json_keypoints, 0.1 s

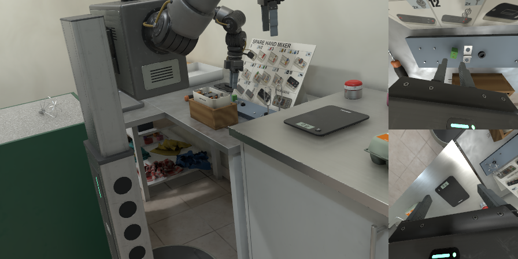R 380 -259 400, 0 0 -100, 46 89 0, 110. L 549 240 97, -14 4 -99, -25 -97 0, 29. Base. Camera -366 -1213 568, 40 84 -36, 88 -47 -12
{"right": {"points": [379.8, -259.1, 519.6, 350.5, -317.2, 399.7, 409.8, -201.6, 399.5]}, "left": {"points": [565.9, 235.7, 215.9, 543.1, 216.6, 97.1, 555.5, 263.6, 97.1]}, "base": [0.0, 0.0, 0.000]}

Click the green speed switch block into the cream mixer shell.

{"right": {"points": [379.9, -259.2, 519.5, 350.5, -317.4, 399.6, 409.8, -201.7, 399.4]}, "left": {"points": [565.4, 236.7, 204.8, 543.4, 216.6, 86.1, 555.4, 263.7, 85.8]}}
